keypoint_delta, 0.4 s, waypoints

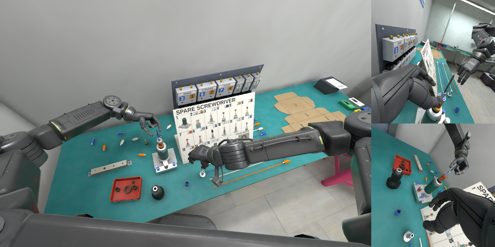R 50 535 211, 0 100 0, -83 0 56, 31, tips 13 18 105, 20 61 105, 5 61 105, -8 34 56, -18 33 50. L -128 483 331, 50 53 -68, -81 0 -59, 16, tips 13 -19 104, 13 -60 106, 5 -36 62, -8 -34 55, -18 -33 50. Base. Head 4 52. Camera 700, 0 79 61, 100 0 0

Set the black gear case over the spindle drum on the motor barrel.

R500500500496500502504500497t500500500i500500500m500500500l500500500 L514427481453583573445582568t500500500i500500500m500500500r500500500l500500500 B500500500
